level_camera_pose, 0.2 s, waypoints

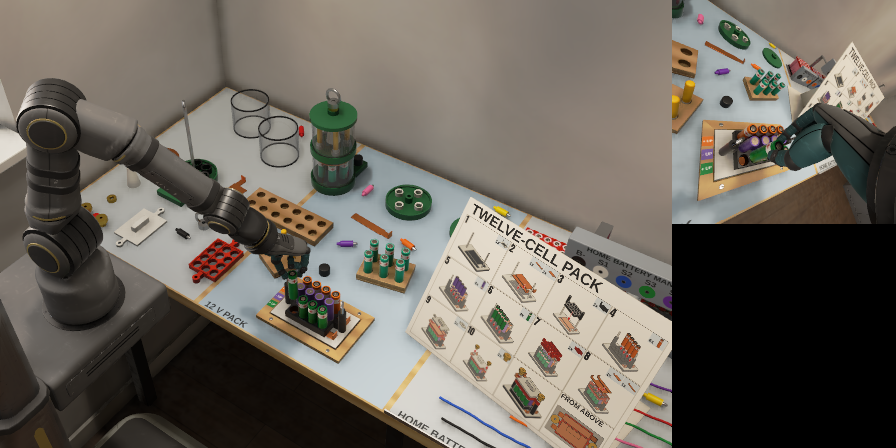R -78 1077 987, 0 100 0, 98 0 18, 6, tips 13 26 105, 13 52 105, 6 37 53. Base. Camera 2029, 0 69 72, 100 0 0
R481769497500600500598500518006t500500500i500500500m500500500 B500500500

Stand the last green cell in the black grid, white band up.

R480778497500600500598500518000t501509498i501491498
